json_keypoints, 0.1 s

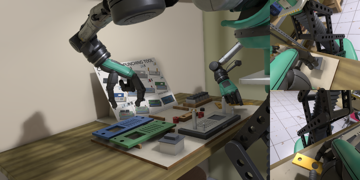R 267 -318 842, -34 -25 -91, -58 81 -1, 11, tips 18 28 107, 18 65 108, 6 43 63, -10 41 57, -22 40 52. L 310 350 1004, 0 0 -100, 64 77 0, 52, tips 15 -13 124, 24 -81 126, 6 -81 125, -10 -40 66, -21 -39 59. Base. Camera -255 831 1178, 72 -67 -18, -69 -72 -9
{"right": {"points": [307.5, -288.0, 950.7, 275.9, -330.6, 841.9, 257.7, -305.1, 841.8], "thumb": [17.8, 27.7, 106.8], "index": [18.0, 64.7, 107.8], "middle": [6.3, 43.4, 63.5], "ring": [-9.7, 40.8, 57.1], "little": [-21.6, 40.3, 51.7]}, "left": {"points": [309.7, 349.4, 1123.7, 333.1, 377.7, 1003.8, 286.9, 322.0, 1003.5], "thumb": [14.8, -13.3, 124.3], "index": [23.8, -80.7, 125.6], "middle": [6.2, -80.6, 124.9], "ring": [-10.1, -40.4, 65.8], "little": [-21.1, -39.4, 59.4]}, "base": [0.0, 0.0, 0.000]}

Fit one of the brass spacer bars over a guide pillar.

{"right": {"points": [314.9, -261.8, 979.0, 274.6, -294.0, 870.2, 265.6, -276.2, 870.1], "thumb": [18.1, 36.2, 102.8], "index": [19.6, 54.8, 103.2], "middle": [6.3, 45.4, 62.6], "ring": [-9.7, 41.8, 56.2], "little": [-21.3, 40.4, 51.4]}, "left": {"points": [309.4, 349.7, 1123.8, 333.1, 378.2, 1004.0, 286.6, 322.1, 1003.6], "thumb": [14.6, -13.4, 124.8], "index": [23.8, -81.2, 125.6], "middle": [6.2, -80.4, 124.9], "ring": [-10.1, -40.4, 65.7], "little": [-20.7, -39.4, 59.4]}}
